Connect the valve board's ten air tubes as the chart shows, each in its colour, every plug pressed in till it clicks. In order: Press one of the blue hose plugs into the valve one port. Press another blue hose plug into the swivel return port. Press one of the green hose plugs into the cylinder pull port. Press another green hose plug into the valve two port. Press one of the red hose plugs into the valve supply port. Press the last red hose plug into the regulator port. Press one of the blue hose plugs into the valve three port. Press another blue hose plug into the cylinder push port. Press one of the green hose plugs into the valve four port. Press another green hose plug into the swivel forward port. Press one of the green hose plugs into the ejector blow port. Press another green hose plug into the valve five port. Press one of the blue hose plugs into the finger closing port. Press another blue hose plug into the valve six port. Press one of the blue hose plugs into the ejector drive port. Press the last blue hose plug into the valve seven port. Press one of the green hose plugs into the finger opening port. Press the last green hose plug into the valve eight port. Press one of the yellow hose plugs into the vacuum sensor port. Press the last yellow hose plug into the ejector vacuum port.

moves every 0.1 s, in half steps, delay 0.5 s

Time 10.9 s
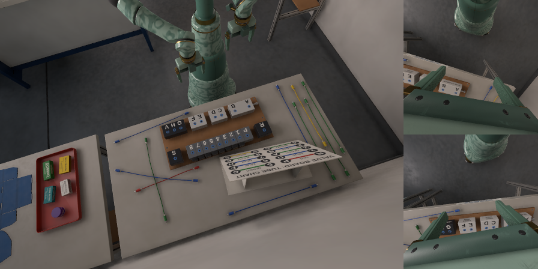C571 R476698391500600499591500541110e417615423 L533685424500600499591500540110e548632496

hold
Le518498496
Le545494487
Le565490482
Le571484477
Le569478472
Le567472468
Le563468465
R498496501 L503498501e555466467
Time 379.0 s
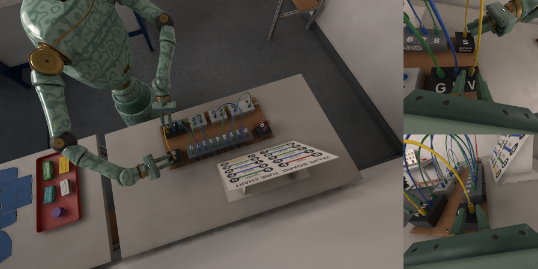C571 R449725293582536546549500413024e345675300 L441723336503562421400500497024e447666448

R494410496 L501406506
R491414495 L500410509501500502500
R486422493500500500500 L500420513
R483436493 L499434516
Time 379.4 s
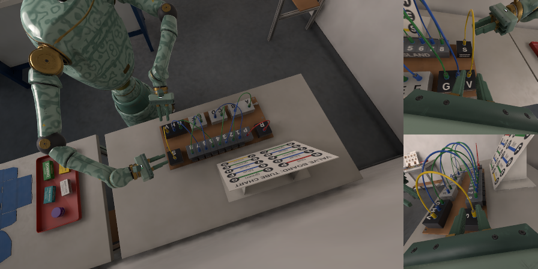C571 R446710292582536546549500413024e339666297 L441707338503562421400500497024e451654452

R482456491 L499454516
R485474492 L498472514
R489488496 L500488509
R495496498 L500496504
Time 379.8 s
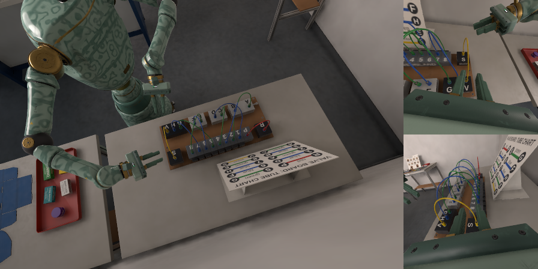C571 R444691291582536545549500413024e334658295 L441688340503562422400500497024e453642454

L499500503
L499500503
hold
R498498501
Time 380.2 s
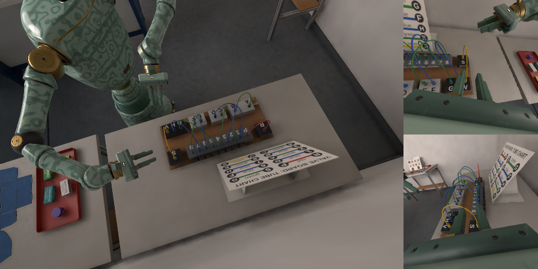C571 R441683289582536545549500413024e331655295 L441679343502562422400500497024e454637457

hold
hold
hold
hold
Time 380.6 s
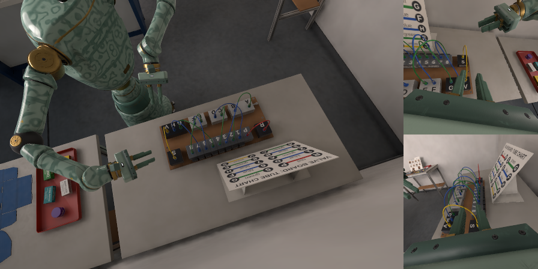C571 R441683289582536546549500413024e331655295 L441679344502562422400500497024e454637458

hold
hold
hold
hold
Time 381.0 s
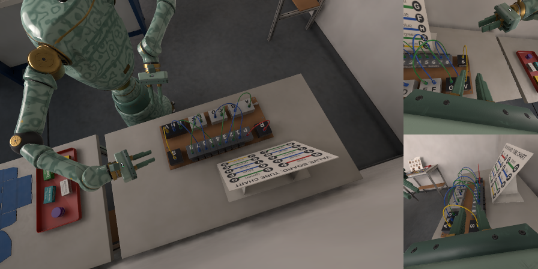C571 R440683288582536546549500413024e331655295 L441679344502562422400500497024e454637458

hold
hold
hold
hold
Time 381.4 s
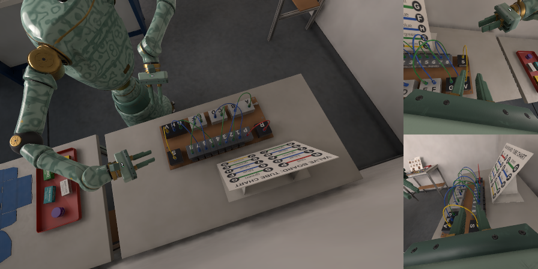C571 R440683288582536546549500413024e331655295 L441679344502562422400500497024e454637458

done
